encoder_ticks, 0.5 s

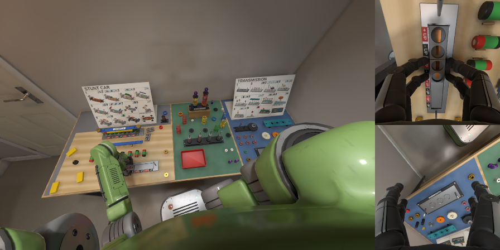R joints 85 -29 84 60 114 155 -18, 111 -566 178, 0 0 -100, 68 73 0, 126, tips 18 -74 147, 18 74 147, -18 74 147, -18 -74 147. L joints 12 -33 54 80 135 127 -68, 386 261 35, 0 0 -100, 98 -18 0, 34, tips 18 25 146, 18 -25 146, -18 -25 146, -18 25 146. Torso joints 779. Base. Camera 98 -21 793, 52 -16 -84, -29 -96 0
3018,1721,3002,2735,3347,3809,1842,126,18,-74,147,18,74,147,-18,74,147,-18,-74,147,2183,1678,2667,2954,3584,3493,1280,34,18,25,146,18,-25,146,-18,-25,146,-18,25,146,779,0,0,2048

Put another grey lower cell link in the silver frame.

3017,1721,3002,2735,3346,3809,1843,126,18,-74,147,18,74,147,-18,74,147,-18,-74,147,2125,1745,2667,2929,3537,3563,1455,35,18,26,146,18,-26,146,-18,-26,146,-18,26,146,779,0,0,2048
